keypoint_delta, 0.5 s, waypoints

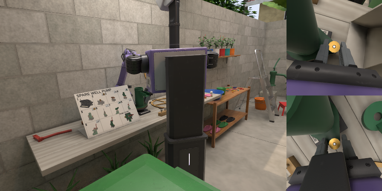R 0 398 1447, -42 90 -15, -34 0 94, 39. L -112 398 1350, 53 69 -49, -68 0 -74, 29. Base. Camera 1282, -1 23 97, 100 5 0

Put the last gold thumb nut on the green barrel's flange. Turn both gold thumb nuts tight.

R479500524555500483533500411 L476500446576500603516499605 B500500500
